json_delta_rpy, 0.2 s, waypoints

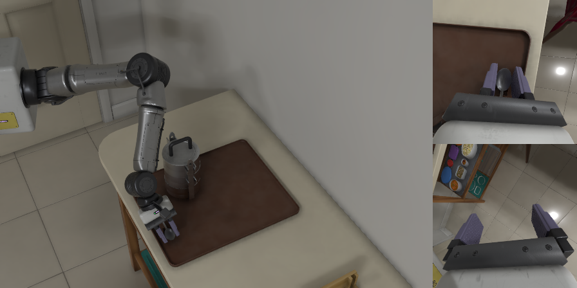R 542 -8 198, 15 53 -83, 88 -46 -14, 94. L 544 556 37, 48 38 -79, 31 -92 -25, 29. Base. Camera 1509 548 1372, -70 11 -71, 15 99 0

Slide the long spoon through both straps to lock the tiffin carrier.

{"right": {"position": {"x": -0.2, "y": 0.1, "z": -0.1}}, "left": {"position": {"x": -0.4, "y": 0.2, "z": -0.4}, "rotation": {"roll": 0.0, "pitch": 0.0, "yaw": 0.1}, "grip": 0.01}, "base": {"forward": 0.1, "left": -0.2, "turn_left": 0.0}}
